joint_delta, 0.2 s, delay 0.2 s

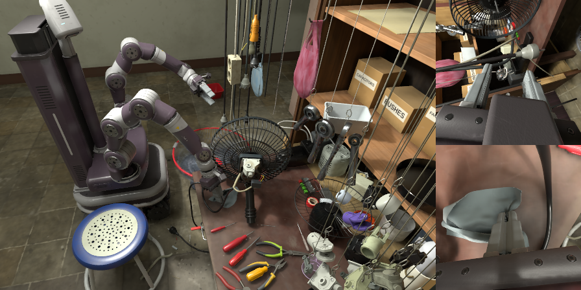R joints 22 9 33 100 -33 21 -121, 441 -391 18, 25 -31 -92, -79 -62 0, 3. L joints 6 -4 28 103 -91 -59 -47, 489 38 241, 48 -82 -32, 6 39 -92, 50. Torso joints 76. Camera 280 -1108 915, 16 75 -64, 98 -20 0

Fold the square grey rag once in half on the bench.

R501502503498496500504503 L500500500500499501501500
